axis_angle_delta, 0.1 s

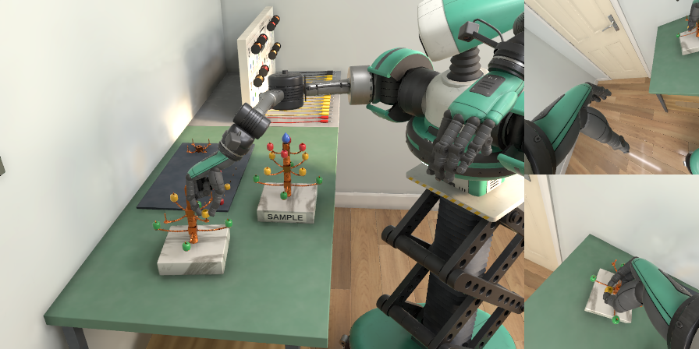R 675 -147 978, 17 20 -97, 77 -63 0, 5, tips 16 33 124, 16 60 125, 7 45 63, -10 43 56, -22 42 51. L 401 269 1187, 0 0 -100, -100 0 0, 96, tips 15 12 123, 21 -106 124, 4 -106 125, -13 -107 122, -28 -104 102. Base. Camera 995 698 1537, -43 -77 -47, -86 51 -6

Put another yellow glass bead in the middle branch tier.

right position: 0.0 -0.1 -0.6; gripper: 0.0; thumb: 0.1 1.0 -0.3; index: 0.1 -0.9 -0.3; middle: 0.0 0.0 0.0; ring: 0.0 -0.1 0.0; little: 0.0 0.0 0.0
left position: 0.0 0.0 0.0
base: 0.0 0.0 0.0
